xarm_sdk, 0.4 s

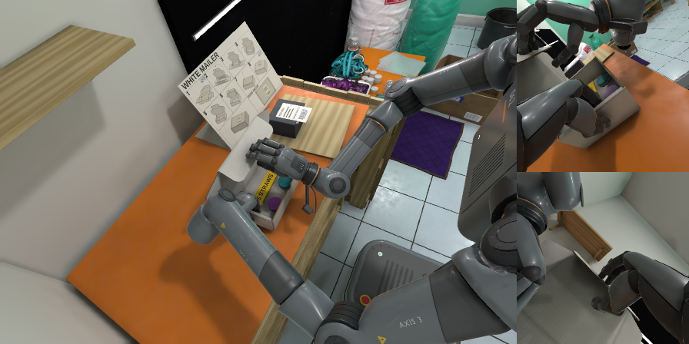R 593 91 1048, 97 -2 -25, 25 19 95, 39, tips 17 23 124, 26 79 125, 6 77 125, -15 70 121. L 571 203 908, 0 -12 -99, 1 99 -12, 3, tips 17 -38 123, 24 -58 124, 6 -57 124, -14 -57 120. Camera 290 452 1641, 38 -44 -81, -86 -48 -14
right.set_servo_cartesian([593.3, 91.4, 1048.1, 104.8, 10.7, 91.7])
right.set_gripper_position(343)
right.move_thumb(17.1, 22.9, 123.8)
right.move_index(26.5, 79.0, 124.7)
right.move_middle(5.6, 77.2, 124.6)
right.move_ring(-14.6, 69.6, 121.0)
left.set_servo_cartesian([571.2, 202.8, 908.3, -173.4, 0.0, 179.3])
left.set_gripper_position(27)
left.move_thumb(17.1, -37.8, 122.7)
left.move_index(24.4, -57.5, 124.5)
left.move_middle(5.6, -57.4, 123.8)
left.move_ring(-13.5, -57.5, 120.0)

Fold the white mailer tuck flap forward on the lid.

right.set_servo_cartesian([571.7, 90.4, 1040.4, 105.3, 11.0, 91.7])
right.set_gripper_position(276)
right.move_thumb(17.2, 23.2, 123.9)
right.move_index(25.4, 68.2, 124.4)
right.move_middle(5.6, 72.4, 124.6)
right.move_ring(-14.7, 69.6, 121.2)
left.set_servo_cartesian([571.6, 202.7, 908.3, -173.3, 0.0, 179.2])
left.set_gripper_position(0)
left.move_thumb(23.2, -72.0, 104.5)
left.move_index(22.5, -34.6, 113.4)
left.move_middle(5.6, -46.0, 118.0)
left.move_ring(-13.7, -54.0, 118.6)
